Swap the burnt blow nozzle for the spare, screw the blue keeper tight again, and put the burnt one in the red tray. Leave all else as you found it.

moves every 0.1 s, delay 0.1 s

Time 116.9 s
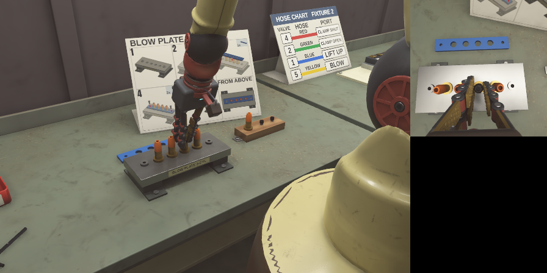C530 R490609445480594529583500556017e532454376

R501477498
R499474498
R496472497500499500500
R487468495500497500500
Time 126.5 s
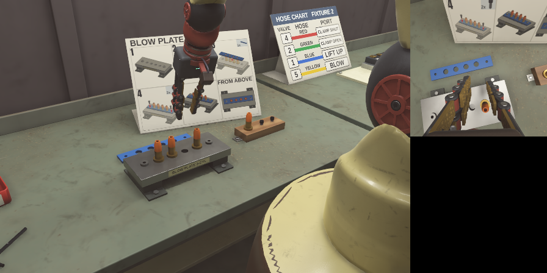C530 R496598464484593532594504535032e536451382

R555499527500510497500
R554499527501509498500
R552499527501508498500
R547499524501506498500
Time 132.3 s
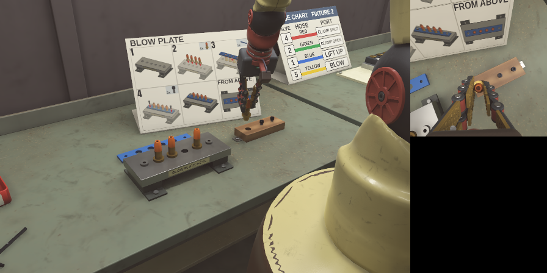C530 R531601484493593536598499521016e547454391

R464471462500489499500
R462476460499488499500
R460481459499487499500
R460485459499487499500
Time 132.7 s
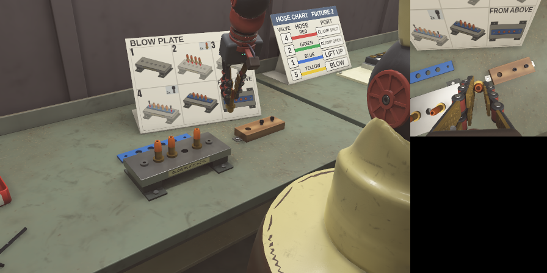C530 R516591470490593535594497535016e543446378

R459489458499488500500
R460493458498489501500
R464499461498490502500
R469503468498492503500
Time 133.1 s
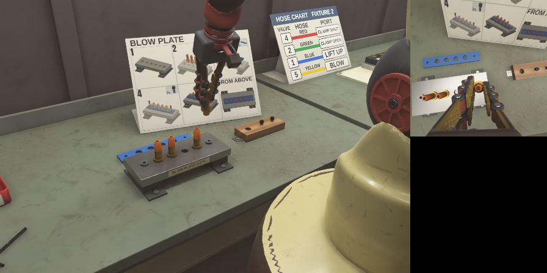C530 R500587454485594532587497550016e539443369

R477508476498495502500
R484509484499497501500
R492509490499498501500
R497506495
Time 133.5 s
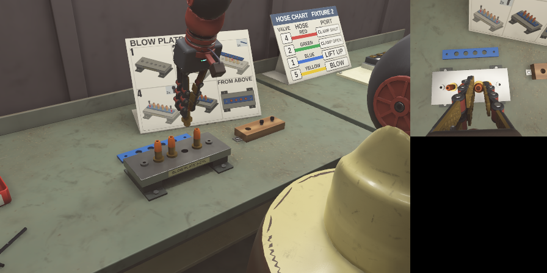C530 R490590445481594529583499556016e536444369

R500502498
R500499499
hold
hold
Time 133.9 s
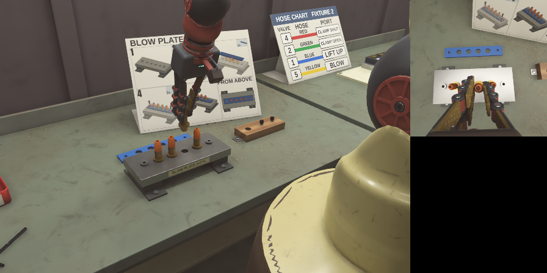C530 R490592445480594529583500556016e536444369

hold
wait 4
R501506500
R501515500
R502524499
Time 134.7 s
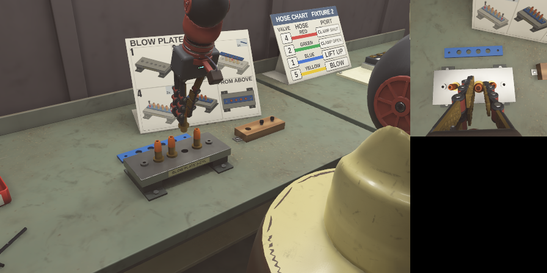C530 R490595445480594529583500556016e535446371

R501526499
R502523499
R501517499
R501511498
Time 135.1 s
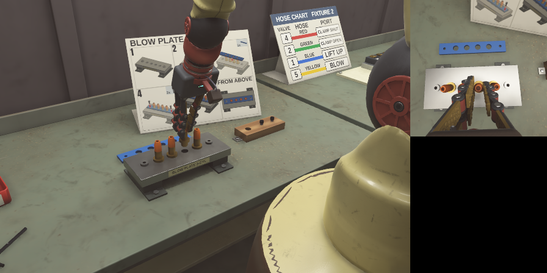C530 R490605445480594529583500556016e532452376

R501508498
R501505499
R501504499
R501501500
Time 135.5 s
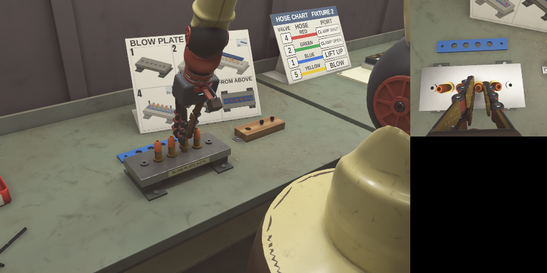C530 R490608445480594529583500556016e531454377

R501500499
hold
hold
R501501499
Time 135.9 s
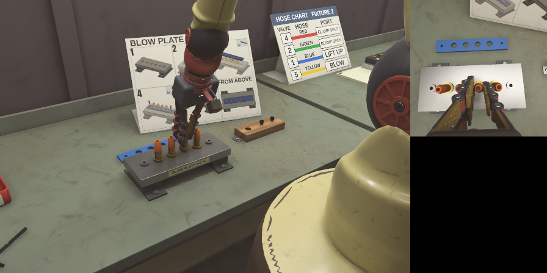C530 R490609445480594529583500556016e531455377

R501505499
R501507499
R501505499
hold
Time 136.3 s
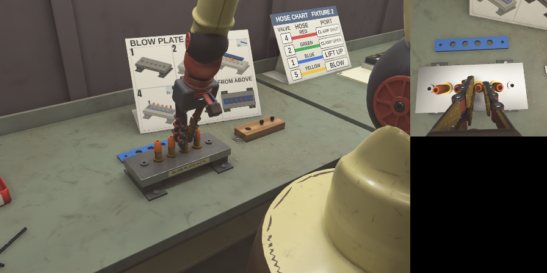C530 R490611445480594529583500556016e531457378

hold
R501500499500499500515
R501499499500499500507
R501498499
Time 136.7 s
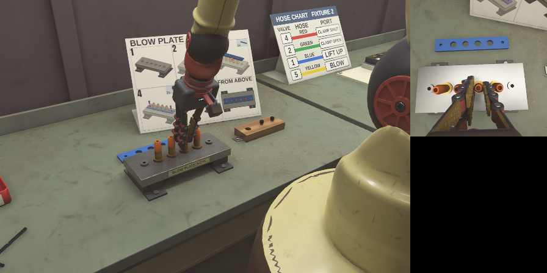C530 R490611445480594529582501557016e532457377

hold
hold
hold
hold
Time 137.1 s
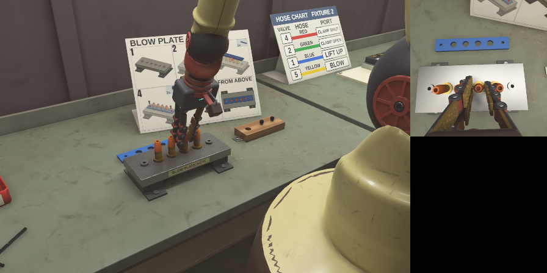C530 R490611445480594529582500557024e532457377

hold
R503491496
R505483494
R506475492
R506474492500499499500
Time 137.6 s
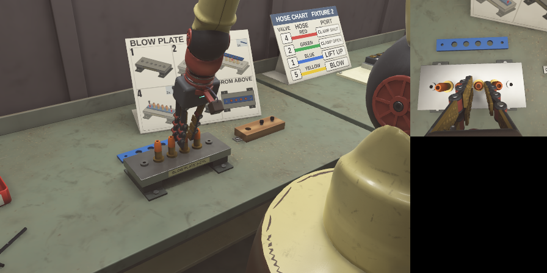C530 R491607444480594529582500557024e534452374

R501475498501493497500
R494479505501486494500
R486486514502477491500
R480493520503470489500
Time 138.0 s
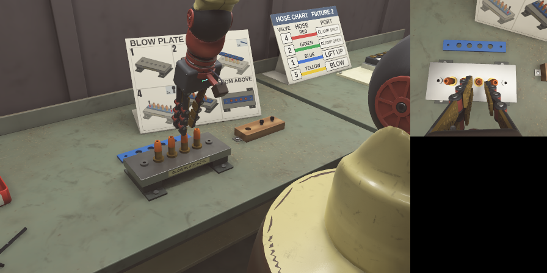C530 R490598444481594527574495567024e534448372

R477499524504464487500
R477500525504461487500
R478503524503459488500
R479504523502458488500
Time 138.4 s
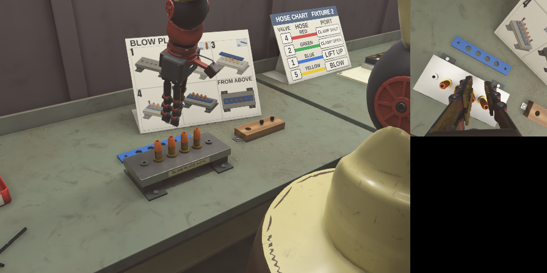C530 R481598454486596522529482594024e527453381

R479507522501458488500
R479507522499461489500
R481509519495467490500
R484509516492473490500
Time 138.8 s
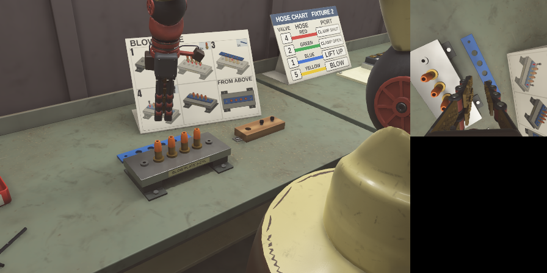C530 R473601464491599514471484594024e519462391

R488509512492480492500
R491508509494486494500
R495506504496491497500
R497503501498495499500
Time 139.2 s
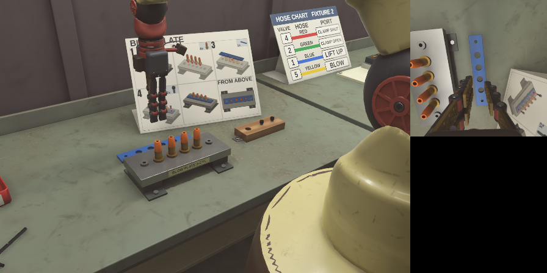C530 R468606470500600501446499584024e513471399

R499501499
hold
hold
hold
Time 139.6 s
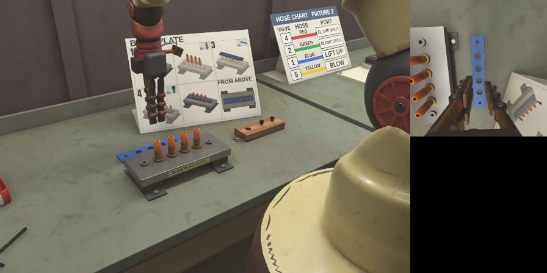C530 R467607470500600500444500583024e513472400

R500507499500500500534
R501517499
R501526498
R500528497
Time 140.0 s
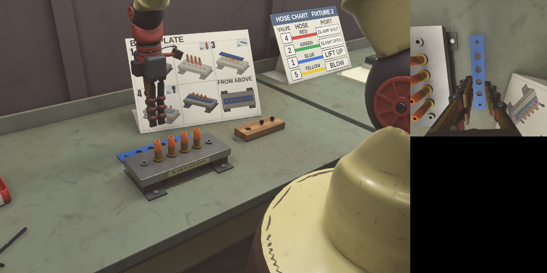C530 R467611470500600499444501583024e511476402

R500529497
R500528498
R500524498501501500500
R500520498
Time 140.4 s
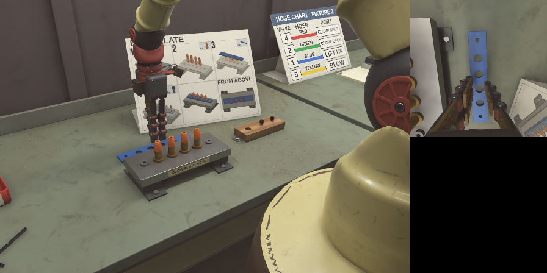C530 R467624470500600499444501583024e509483405

R500513499
R501507499
R502504498
hold
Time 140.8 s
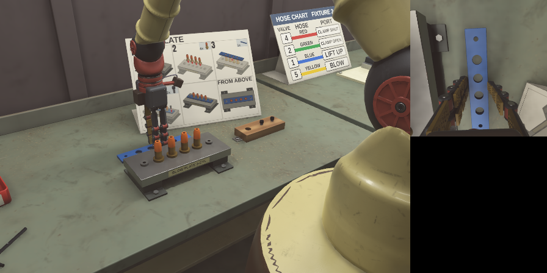C530 R467629470500600500444500583055e508486406

hold
hold
R502500498500500500470
hold
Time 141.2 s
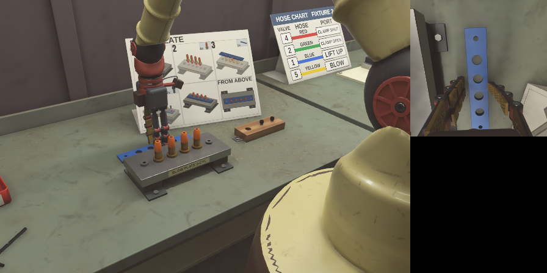C530 R467629470500600500444500583056e508486406

hold
hold
R501499498
hold
